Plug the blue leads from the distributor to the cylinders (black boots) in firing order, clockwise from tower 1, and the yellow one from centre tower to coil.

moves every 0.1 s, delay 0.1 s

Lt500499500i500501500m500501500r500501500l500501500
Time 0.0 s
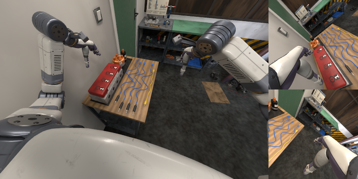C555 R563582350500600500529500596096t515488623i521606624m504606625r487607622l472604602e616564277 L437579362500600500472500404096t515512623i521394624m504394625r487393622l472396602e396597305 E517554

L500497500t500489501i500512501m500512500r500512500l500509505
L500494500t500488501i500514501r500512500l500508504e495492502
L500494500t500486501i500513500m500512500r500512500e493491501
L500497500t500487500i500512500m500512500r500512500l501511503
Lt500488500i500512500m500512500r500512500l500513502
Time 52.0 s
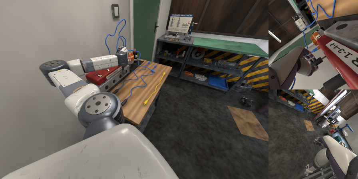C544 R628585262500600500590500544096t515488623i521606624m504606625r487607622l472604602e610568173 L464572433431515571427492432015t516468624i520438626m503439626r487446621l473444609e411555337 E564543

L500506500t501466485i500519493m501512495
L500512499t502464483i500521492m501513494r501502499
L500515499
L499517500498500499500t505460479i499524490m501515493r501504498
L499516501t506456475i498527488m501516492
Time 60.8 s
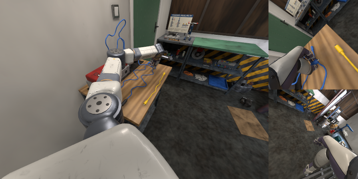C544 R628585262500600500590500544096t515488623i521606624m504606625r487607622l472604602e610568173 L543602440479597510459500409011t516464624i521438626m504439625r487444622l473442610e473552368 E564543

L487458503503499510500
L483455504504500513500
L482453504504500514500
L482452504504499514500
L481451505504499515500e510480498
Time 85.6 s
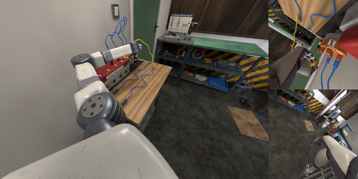C544 R628585262500600500590500544096t515488623i521606624m504606625r487607622l472604602e610568174 L489568460451502587425448459012t516467624i522440625m504440625r488445621l472444609e434556356 E564543

L486501513499497493500
L494500506
hold
hold
hold
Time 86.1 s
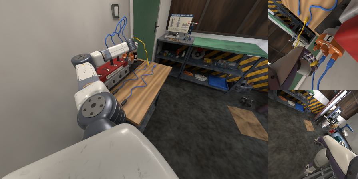C544 R628585262500600500590500544096t515488623i521606624m504606625r487607622l472604602e610568174 L484568464449507586422454457012t516467624i522440625m504440625r488445621l472444609e434556356 E564543

hold
hold
L500500499500500499500
L499502499502500495500
L498504499504500490500
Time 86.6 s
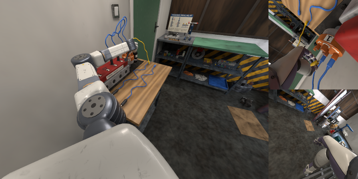C544 R628585262500600500590500544096t515488623i521606624m504606625r487607622l472604602e610568174 L484568464449507586422455457012t516467624i522440625m504440625r488445621l472444609e433556356 E564543

L496507499506499487500
L496507499507499485500
L496507499507500484500
L497507499506500484500e492510493
L497508499505500486500e494510495
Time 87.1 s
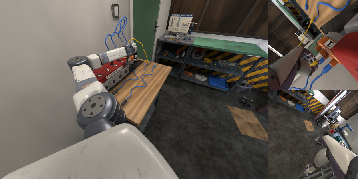C544 R628585262500600500590500544096t515488623i521606624m504606625r487607622l472604602e610568174 L482572463450510586414480453012t516467624i522440625m504440625r488445621l472444609e428559352 E564543

L499508500505500489500
L499510500503500494500
L500507501
L499506502
L500504503499500499500
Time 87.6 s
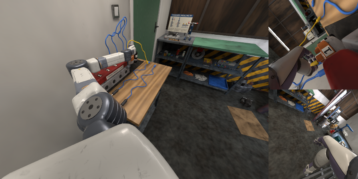C544 R628585262500600500590500544096t515488623i521606624m504606625r487607622l472604602e610568174 L482576464452512587412495452012t516467624i522440625m504440625r488445621l472444609e427561351 E564543

L500505501
L499508499498500500500
L499508499498500500500t504469486r500503499l500501500
hold
hold
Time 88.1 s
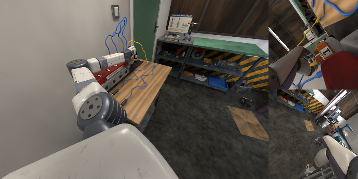C544 R628585262500600500590500544096t515488623i521606624m504606625r487607622l472604602e610568174 L482577464452513587412495452012t515467624i522440625m503440625r487445621l472445609e427561352 E564543

hold
Lt506457476i498525488m501514494r501505498
L498507501500500499500t507455473i498527487m501515493r501506498
L498510501500500496500t507454472i498528487
L498513501499500494500t508454472m502516493
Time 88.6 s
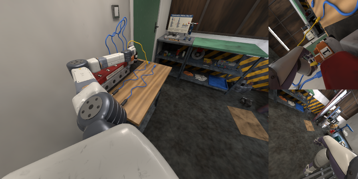C544 R628585262500600500590500544096t515488623i521606624m504606625r487607622l472604602e610568174 L482578464452513587412496453011t514466624i520440625m502440625r487445621l472445609e427561352 E564543

L498513502i499529486l500501500
Lt508453472m502517493
Li498529486r501507497l500502500
hold
hold
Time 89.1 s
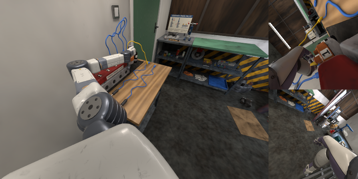C544 R628585262500600500590500544096t515488623i521606624m504606625r487607622l472604602e610568174 L482578465453515587412501453011t513466624i521441626m501440626r487444622l472447609e427562352 E564543

Lt509452471i498530486m503518492
hold
hold
L497514502498499498500t510451471i498531485l500501500
L497517503499499495500
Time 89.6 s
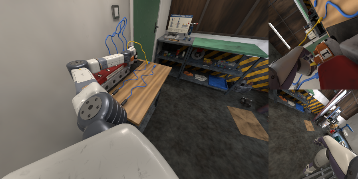C544 R628585262500600500590500544096t515488623i521606624m504606625r487607622l472604602e610568175 L482578465454515587412501453011t512467624i521441626m500441626r487444622l472447609e427562352 E564543

L496519503499499494500
L495521504498499495500t511450470m505519491l500501500
L495521504497500497500
hold
hold
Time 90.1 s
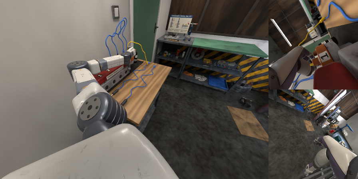C543 R628585262500600501590500544096t515488623i521606624m504606625r487607622l472604602e610568175 L482580465455517588412508453011t509467624i521442626m499440627r487443622l472449609e427563353 E564543

hold
hold
L496511503497499504500
L497506502497499509500
L498501501498499511500
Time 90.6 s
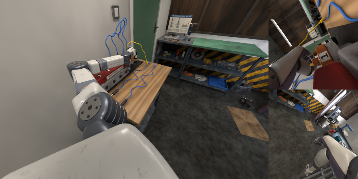C544 R628585262500600500590500544096t515488623i521606624m504606625r487607622l472604602e610568175 L482580465454516587412505453011t510467624i521442626m499440627r487443622l472449609e427562352 E564543

L498497500499499509500
L498497500499500506500
L498497500
hold
L498498500501499500500
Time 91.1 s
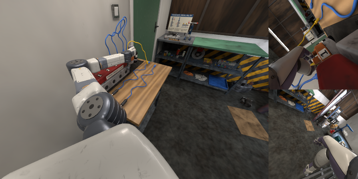C544 R628585262500600500590500544096t515488623i521606624m504606625r487607622l472604602e610568173 L482579463452513587412494453011t514467624i522441627m500442626r487446621l472449609e427561351 E564543

hold
hold
L499499500t506460480i498525489m504515493r501504498l500501500
L500500499500500500500t502485495i499509497m502505498r500501499l500501500
Lt500501500i500499500m500499500r500499500l500499500
Lt500503500i501497500m499497500r500497500l500496500
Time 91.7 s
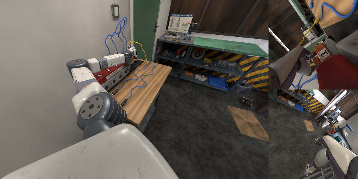C544 R628585262500600500590500544096t515488623i521606624m504606625r487607622l472604602e610568173 L482579463452513587412494452013t514468625i521440627m500441627r487445621l472449609e427560352 E564543

Lt500504499i500495499m499495499r500495500l500495500
L501499498t501513499i500485498m500488498r500482501l499482500
L505498490t501510500i499488499m502488499r499485500
L511496482t501502500i500494499m502497499r500493500l500490500
L517497480t500498501i500501500m503501500r501499500l501494499
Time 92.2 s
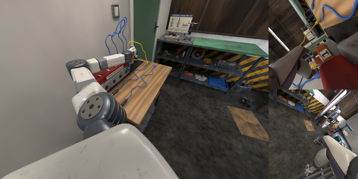C544 R628585262500600500590500544096t515488623i521606624m504606625r487607622l472604602e610568174 L484578459452513587412494452037t515479624i521427625m501428625r487430621l472431610e426561351 E564543

L523499484498499499500t500497500i500503500
L532507495496498498500i500502500
L540514506494496497500t500499500i500502500m501500500l500499500
L546520513492495496500
L550521514491495495500
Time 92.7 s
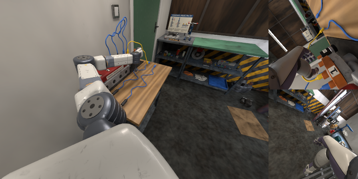C544 R628585262500600500590500544096t515488623i521606624m504606625r487607622l472604602e610568174 L502583458449522583414494449031t515476624i521430625m504430625r488430622l473428609e440555359 E564543

L550521514492496495500
L550520513492496495500e561486517
L549520514492496495500e563488513
L547518514492496495500e563493508
L540518511493496496500
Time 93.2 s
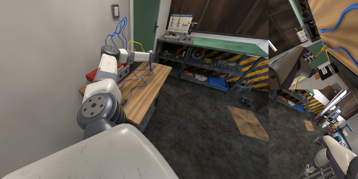C544 R628585262500600500590500544096t515488623i521606624m504606625r487607622l472604602e610568174 L527594466445538574418493443031t515476624i521431625m504430625r488430622l473428609e472549368 E564543

L532513508495497497500
L523509506496498498500
L516507505497499498500
L508504503
hold
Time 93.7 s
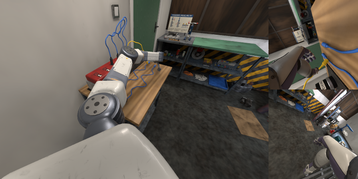C544 R628585262500600500590500544096t515488623i521606624m504606625r487607622l472604602e610568174 L539600469444545569420493440031t515476624i521431625m504430625r488430622l473428609e488551367 E564543

hold
hold
hold
L497507504500501501500t500503500i500497500m500498500r500497500l500498500
L492515509500501502500
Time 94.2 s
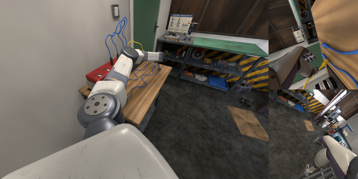C544 R628585262500600500590500544096t515488623i521606624m504606625r487607622l472604602e610568174 L538600469444545570420492440032t515476624i521430625m504430625r488430622l473427609e488552367 E564543

L490520512500501502500t500502500i500498500
L490521513500502502500
L492517510
L493513508
L494510507
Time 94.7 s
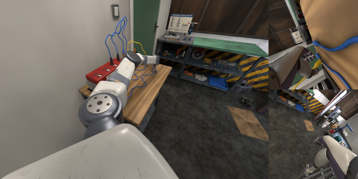C544 R628585262500600500590500544096t515488623i521606624m504606625r487607622l472604602e610568174 L534610475444543571419490442035t515478624i521428625m504428625r488427622l473426609e492558367 E564543

L495510506
L497507503
hold
hold
Lt500494500i500505500m500505500r500505500l500505500
hold
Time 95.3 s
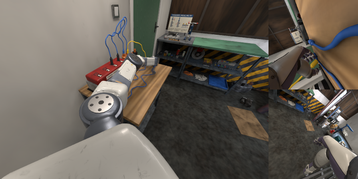C544 R628585262500600500590500544096t515488623i521606624m504606625r487607622l472604602e610568174 L532612476444543571419490442035t515478624i521428625m504428625r488427622l473426609e493560366 E564543

Lt500494500i500505500m500505500r500505500l500505500
Lt500495500i500505500m500505500r500505500l500505500
Lt500496500i500505500m500505500r500505500l500505500
Lt500496500i500505500m500505500r500505500l500505500
Lt500501500i500501500m500505500r500505500l500505500
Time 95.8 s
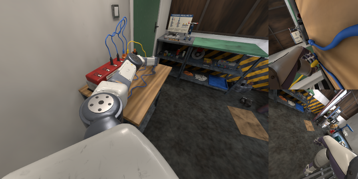C544 R628585262500600500590500544096t515488623i521606624m504606625r487607622l472604602e610568174 L532612476444543571419490442019t515470625i521436626m504437625r488436622l472435609e493560366 E564543

Lt500501500m500505500r500505500l500505500
Lm500506500r500505500l500505500
Lm500506500r500505500l500505500
Lm500506500r500505500l500505500
Lt501491498i500504499m500502499l500502500
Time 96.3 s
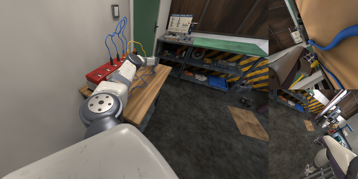C544 R628585262500600500590500544096t515488623i521606624m504606625r487607622l472604602e610568174 L532612476444543571419490442017t515472625i521436626m504444626r488444622l472443609e493560366 E564543

Lt502478493i499511497m500503497
Lt503467487i499516494m501506495
Lt503468486i499517493m501510494
Lt503470487i499518493m501512494l500501500
Lm501513494
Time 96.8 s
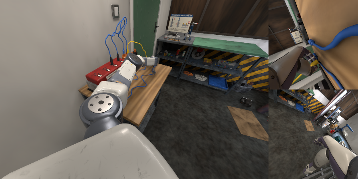C544 R628585262500600500590500544096t515488623i521606624m504606625r487607622l472604602e610568174 L532612476444543571419490442012t515466624i521437625m504442626r488446622l472444609e493560366 E564543

hold
hold
L504490496
L508479491
L509471489e488478503
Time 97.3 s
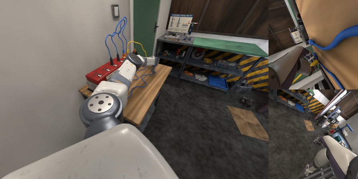C544 R628585262500600500590500544096t515488623i521606624m504606625r487607622l472604602e610568173 L533610475444543571419490442012t515466624i520437625m505442626r488446622l472445609e491557367 E564543

L505468490
L500463495500501501500
L494458500501502501500
L488453504502502501500
L485450507503503502500t503472488m500514493
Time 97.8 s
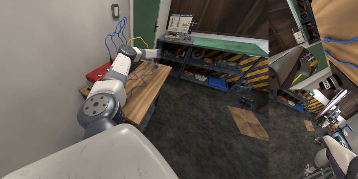C544 R628585262500600500590500544096t515488623i521606624m504606625r487607622l472604602e610568174 L533590472445542572418490444012t515466624i520437625m505442626r488446622l472445609e482547368 E564543

L483448509503503502500
L481449510502503502500e485483499
L477451512503503502500
L472455515503503502500
L465470519503504502500
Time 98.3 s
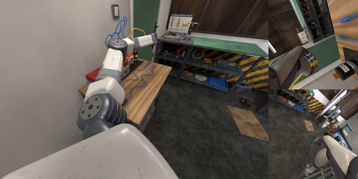C544 R628585262500600500590500544096t515488623i521606624m504606625r487607622l472604602e610568174 L523564478448536577415490448012t515467624i520437625m504443626r488446622l472445609e473541367 E564543

L458484523504504502500
L456500525504504502500
L460511523503504502500
L468514518502503501500
L477510513502502501500
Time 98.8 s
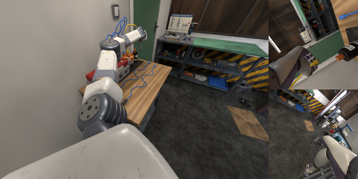C544 R628585262500600500590500544096t515488623i521606624m504606625r487607622l472604602e610568174 L503560489453530583412490453012t515466624i520437625m504443626r488446622l472445609e466544367 E564543

L488505506
L496501502
hold
hold
hold
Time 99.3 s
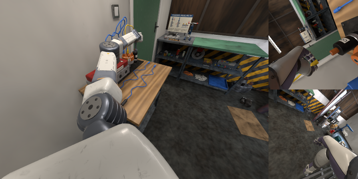C544 R628585262500600500590500544096t515488623i521606624m504606625r487607622l472604602e610568174 L498562492453529584412490454012t515466624i520437625m504443626r488446622l472445609e466545367 E564543

hold
L500511499498501503500t502473489
L500523499495503507500
L499528499494503508500
L499527499494503508500
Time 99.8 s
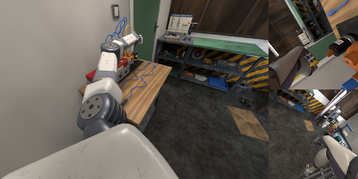C544 R628585262500600500590500544096t515488623i521606624m504606625r487607622l472604602e610568174 L498569492454530583411481458012t514467624i520438625m504443626r488446622l472445609e467546367 E564543

L500521499496502505500
L500514500498501502500
L500508501
L500505502499500499500
L500506502498500499500
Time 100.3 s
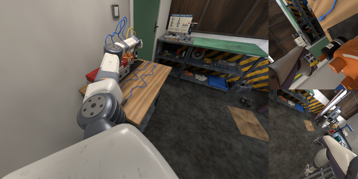C544 R628585262500600500590500544096t515488623i521606624m504606625r487607622l472604602e610568174 L498576492454531583412475460012t513467624i519438625m504442626r488446622l472445609e470548368 E564543

L499508501
L498507500
hold
L497506501498499500500t507472489i501517494m501515492
hold
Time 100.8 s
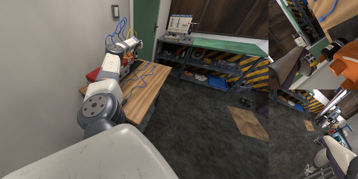C544 R628585262500600500590500544096t515488623i521606624m504606625r487607622l472604602e610568174 L499577492454532583411476461012t511467624i520438625m503442626r488446622l472445609e471549368 E564543

hold
hold
L496506501500500500500t508466484i499519492m503515492
L495506501t510457477i499524489m504518490
L494509501500499497500t511456475i499525488
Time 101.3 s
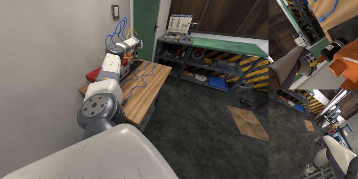C544 R628585262500600500590500544096t515488623i521606624m504606625r487607622l472604602e610568174 L499577492455532583411476461011t511467624i519439625m501443625r488447622l472445609e471549368 E564543

L494511501499499495500t511455475i500527488m505520490r500502500l500501500
L495510502499499496500i502528487m505519490r500501500
hold
Lt511453472i498528487m503519491r500502500l500502500
hold
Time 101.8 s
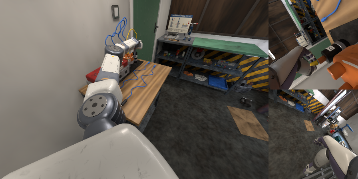C544 R628586262500600500590500544096t515488623i521606624m504606625r487607622l472604602e610568174 L499578493456533584410482460010t510466623i522440625m505442626r488448622l473445609e470549369 E564543

L493511501
L493513502498499499500i498528487m501521490r501508496
L492516503498499496500
L492518503498499495500
L491520504498499496500l502503499
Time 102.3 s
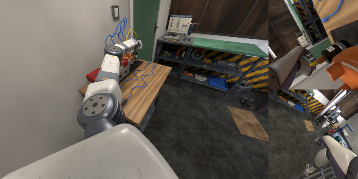C543 R628585262500600501590500544096t515488623i521606624m504606625r487607622l472604602e610568175 L498578493459535584409487461010t508466623i520440625m505441627r487449622l471446609e469550369 E564543

hold
L493517505498499500500
L493516504
hold
hold
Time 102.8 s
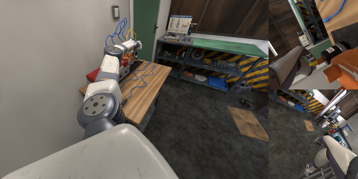C543 R628585262500600501590500544096t515488623i521606624m504606625r487607622l472604602e610568175 L498579494460536584409490461010t508466623i519440625m506442627r487450622l471447609e468551369 E564543

L495511503498499506500
L497506502498499510500e503493500
L498501501498499512500
L499497500499499511500
L499497500500500507500t511452471i500529487
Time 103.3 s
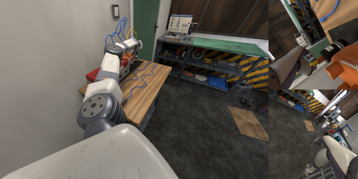C544 R628585262500600500590500544096t515488623i521606624m504606625r487607622l472604602e610568174 L498578492455533583411479460011t512466624i520439625m506442627r487451621l473449609e469548368 E564543

hold
hold
L498498500500499501500
hold
L499499500
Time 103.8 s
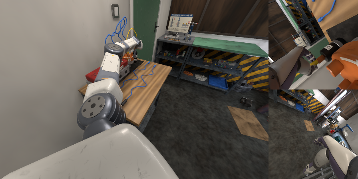C544 R628585262500600500590500544096t515488623i521606624m504606625r487607622l472604602e610568173 L498578492454532583412475460011t514466624i520438626m506442628r488452621l473449609e470548367 E564543

hold
hold
L499500500500500500500t508452472m499518491
L500500500t506463482i500522491m499513493r500497500l499495501
Lt502489496i500504498m498498498r498484502l498486501
L500501500t501511500i500492499m498489498r500481501l498481501
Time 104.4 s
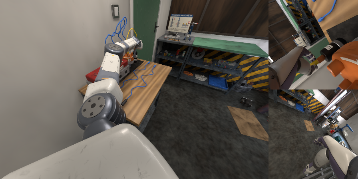C544 R628585262500600500590500544096t515488623i521606624m504606625r487607622l472604602e610568174 L498578492454532583411476460012t514466624i522437626m506441628r487447621l472443609e470548368 E564543

Lt500515501i499491499m499488499r500482500l500484500
Lt501515500i500491499m498487498r501489500
Lt500507500i500495500m499494499l501495499
Lt500501500i500499500m499499499r500497500
hold
